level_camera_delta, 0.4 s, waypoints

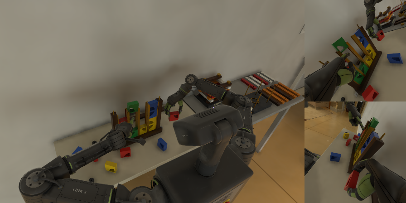R 175 846 871, 6 98 -20, -96 1 -27, 50, tips 15 15 124, 24 80 125, 6 80 125, -10 41 59, -21 39 53. L -78 813 653, 4 97 26, -9 26 -96, 0, tips 27 -83 87, 27 -143 97, 5 -40 64, -10 -37 59, -21 -38 54. Base. Camera 1736, 3 66 75, 100 -5 0

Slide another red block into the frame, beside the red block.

R499441479499534498485t502523496i499487498m500487497r500501497l500501499 L500500500t500500501i500500501m500500500r500500500l501500501 B500500500
